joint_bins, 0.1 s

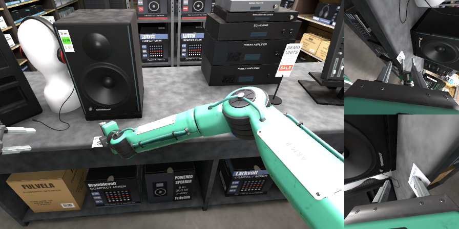R joints 89 -3 -119 75 10 -38 15, 720 215 42, 75 53 -41, -32 -24 -91, 60. L joints 15 48 10 106 -98 75 60, 603 415 133, 61 -55 -58, 43 -38 82, 50. Torso joints 557. Camera 141 -5 561, 79 -7 -61, -9 -100 0

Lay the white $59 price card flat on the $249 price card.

130 127 125 128 129 128 132 141 128 128 128 128 128 128 128 116 128
